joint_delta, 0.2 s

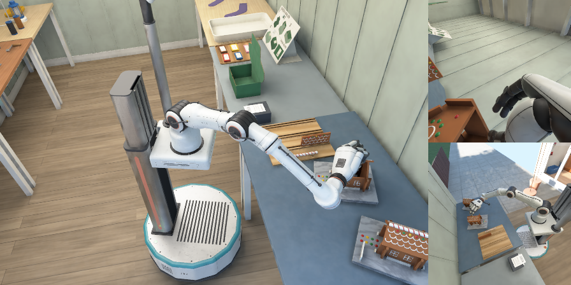R joints 31 68 51 -52 -110 70, 835 -130 182, 67 55 -50, -1 68 74, 38, tips 21 37 176, 34 96 178, 9 96 178, -14 57 93, -31 56 83. Torso joints 541. Base. Camera 441 -1157 1218, -15 72 -68, 99 13 -8

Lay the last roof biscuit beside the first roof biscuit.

R488416581458515459501t500500500i499500500m500500500r500500501l501500500 B500500500
